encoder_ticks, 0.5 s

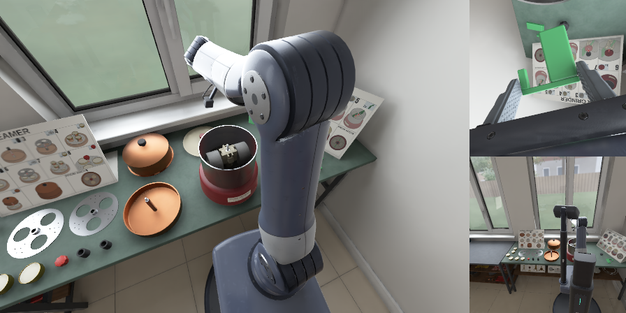R joints -13 24 77 -40 92 75, 487 -49 337, -4 -67 -75, 84 38 -38, 74. Torso joints 421. Base. Camera 13 136 719, 59 -15 -79, -24 -97 0
1903,2326,2925,1596,3094,2897,74,421,0,0,2048

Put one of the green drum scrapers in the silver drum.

1716,2442,2836,1505,3168,3283,62,421,0,0,2048
